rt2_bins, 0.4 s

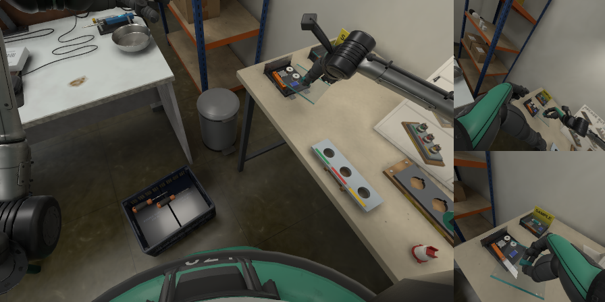R 554 -306 97, 29 23 -93, 63 -77 1, 7, tips 14 36 125, 24 58 126, 6 59 125, -10 43 56, -22 42 51. L 517 42 337, -20 -91 -36, -98 19 7, 96, tips 15 12 123, 21 -106 124, 4 -106 125, -13 -107 122, -28 -104 102. Base. Camera 106 -10 523, 50 -8 -86, -14 -99 1

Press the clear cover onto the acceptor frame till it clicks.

0 176 129 123 118 137 75 255 128 128 128 128 128 128 128 128 128 128 128 128 128 128 128 128 128 128 128 128 128 0 128 128 128 128 128 128 128 128 128 128 128 128 128 128 128 128 128 128
